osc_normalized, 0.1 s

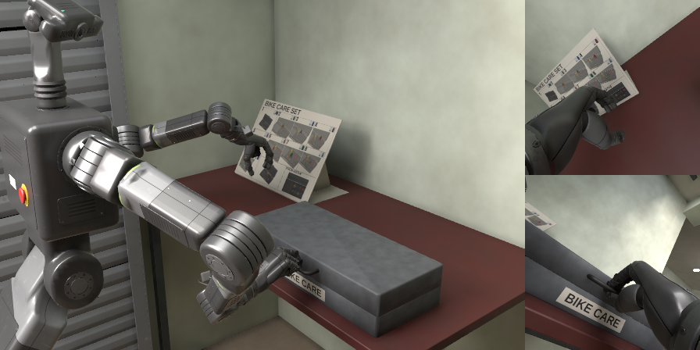R 411 -322 76, 88 0 -47, 47 -1 88, 0, tips 16 45 122, 26 54 127, 6 49 123, -10 43 56, -22 42 51. L 631 121 152, 13 1 -99, -99 -7 -14, 46, tips 15 -17 124, 24 -77 125, 6 -77 125, -10 -40 66, -21 -39 60. Base. Camera -340 -1245 736, 55 76 -34, 81 -59 -2

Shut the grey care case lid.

[-0.001, 0.006, 0.014, 0.000, 0.000, 0.000, 1.00, 0.000, -0.006, 0.003, 0.002, 0.010, 0.004, 0.000, 0.000, 0.000, 0.000, 0.000, 0.000, 0.000, 0.000, 0.000, 0.000, 0.000, 0.000, 0.000, 0.000, 0.000, 0.04, 0.000, 0.000, 0.000, 0.000, 0.000, 0.000, 0.000, 0.000, 0.000, 0.000, 0.000, 0.000, 0.000, 0.000, 0.000, 0.000, 0.000, 0.000]
